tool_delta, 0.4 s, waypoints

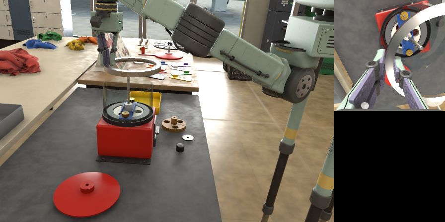R -174 233 878, 1 100 0, 96 -1 -26, 13. Base. Camera 554, 2 42 91, 100 -6 0

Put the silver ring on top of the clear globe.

R520477549501500500487
